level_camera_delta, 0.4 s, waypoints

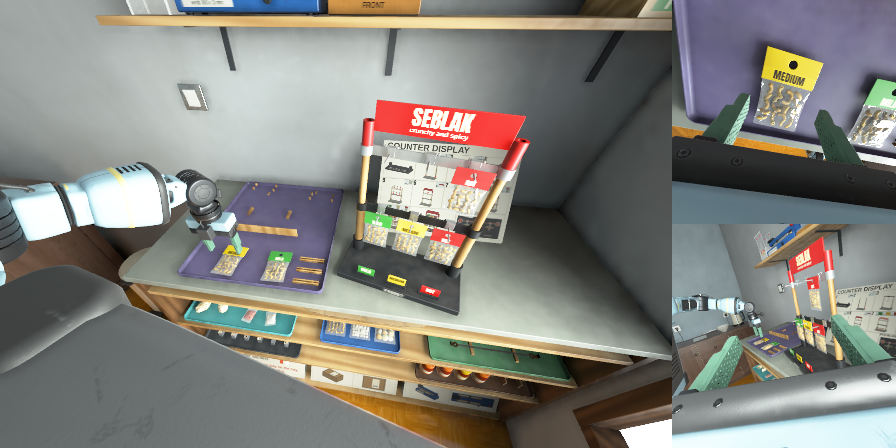R 458 291 94, -70 -18 69, 70 1 71, 101. L -323 518 472, 1 100 2, 99 0 -14, 75. Base. Head 21 42. Camera 584, 0 67 74, 100 0 0

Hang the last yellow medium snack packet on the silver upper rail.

R500500500 L500549501498505501500
